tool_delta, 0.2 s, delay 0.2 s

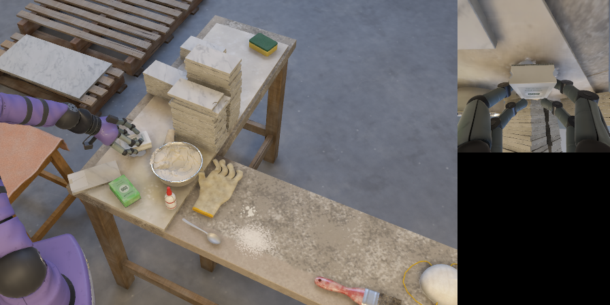R -308 1211 1040, 63 73 27, -39 0 92, 50, tips 18 -33 147, 18 33 147, -18 19 145, -18 -19 144. Camera 1245, -1 78 63, 100 1 0

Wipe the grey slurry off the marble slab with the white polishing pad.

R507525508500500500485t500511498i500484496m500497500r500502500
